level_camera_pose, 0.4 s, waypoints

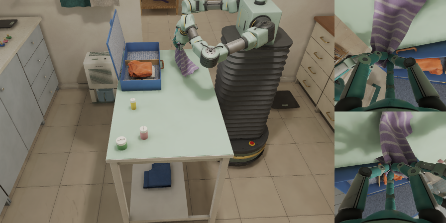R 77 844 1662, -24 89 -38, -31 -44 -84, 5, tips 0 -11 146, 10 5 146, -8 4 147. L 73 840 1584, -18 89 41, 3 42 -90, 5, tips 0 2 146, 12 -8 146, -13 -8 144. Base. Camera 1855, 0 66 75, 100 1 0
R519711666476589462469456416005t500500500i500500500m500500500 L518710646482589541503542410005t500500500i500500500m500500500 B500500500

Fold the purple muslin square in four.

R516714666477589461470456415000t500507497i490495494m511493494 L515713647483590541506543410000t500494497i491506496m505503498
